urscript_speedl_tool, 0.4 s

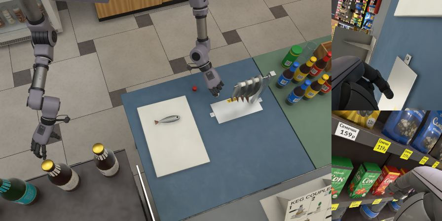R -504 1295 407, -2 98 -21, -43 -20 -88, 96, tips 15 -12 123, 26 105 124, 5 106 125, -16 106 122, -40 102 103. L 309 1279 723, 55 83 -4, -15 14 98, 22, tips 15 -21 124, 23 -72 125, 5 -44 74, -11 -40 66, -27 -38 59. Base. Camera 1340, 3 91 42, 100 -3 0

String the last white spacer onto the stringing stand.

speedl(in_tool([0.000, 0.000, 0.000, 0.00, 0.00, 0.00]), a=5) # right
rq_move(0) # right
set_thumb([0.000, 0.000, 0.000]) # right
set_index([0.000, 0.000, 0.000]) # right
set_middle([0.000, 0.000, 0.000]) # right
set_ring([0.000, 0.000, 0.000]) # right
set_little([0.000, 0.000, 0.000]) # right
speedl(in_tool([0.009, 0.003, 0.032, 0.00, 0.00, 0.00]), a=5) # left
rq_move(202) # left
set_thumb([0.000, -0.006, 0.000]) # left
set_index([0.000, 0.006, 0.000]) # left
set_middle([0.000, 0.000, 0.000]) # left
set_ring([0.000, 0.000, 0.000]) # left
set_little([0.000, 0.000, 0.000]) # left
set_base([0.000, 0.000, 0.000])
